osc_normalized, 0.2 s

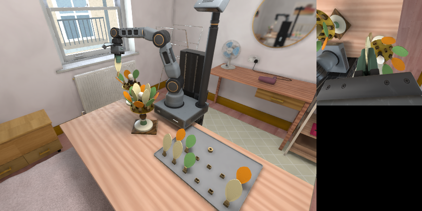R 273 -384 1229, 20 12 -97, 15 -99 -9, 2. Base. Camera 859 657 1573, -58 -61 -54, -72 70 -1

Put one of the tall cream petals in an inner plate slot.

[-0.156, -0.190, -0.126, 0.004, 0.071, 0.182, 0.94, 0.000, 0.000, 0.000]
